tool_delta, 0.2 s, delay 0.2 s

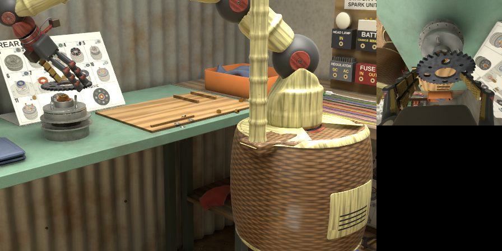R -360 302 1554, 42 79 45, -72 -1 70, 113. Base. Camera 1306, 0 27 96, 100 1 0

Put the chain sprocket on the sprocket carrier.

R504503501451500436486 B500500500
